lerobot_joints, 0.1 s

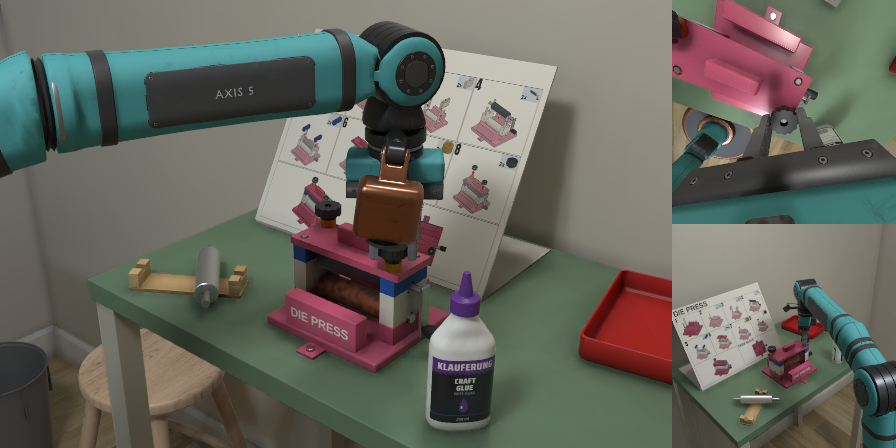R joints 41 7 83 0 90 117, 566 -439 144, 0 0 -100, 37 -93 0, 34. Camera -274 -767 578, 82 40 -41, 43 -90 -1
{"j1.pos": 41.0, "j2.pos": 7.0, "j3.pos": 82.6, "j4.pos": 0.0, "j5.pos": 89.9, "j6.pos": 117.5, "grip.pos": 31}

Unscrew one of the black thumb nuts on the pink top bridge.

{"j1.pos": 41.0, "j2.pos": 7.0, "j3.pos": 82.7, "j4.pos": 0.1, "j5.pos": 90.0, "j6.pos": 106.0, "grip.pos": 22}
